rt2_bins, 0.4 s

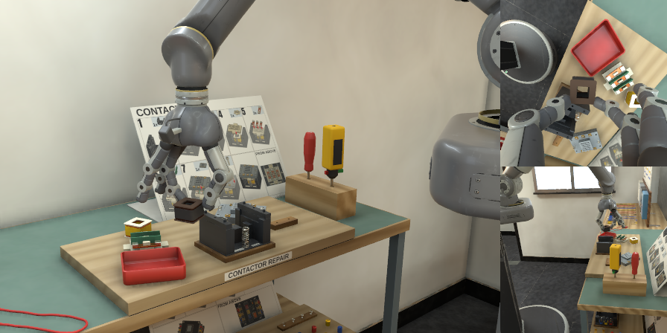R 605 -61 1001, 1 -1 -100, 100 -3 1, 36, tips 0 -33 175, 30 96 176, 0 26 177, -30 95 176. Base. Camera 102 807 1321, 39 -88 -25, -91 -41 1

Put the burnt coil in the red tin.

0 156 177 99 128 129 183 220 128 128 128 128 128 128 128 128 128 128 128 128 128 128 128
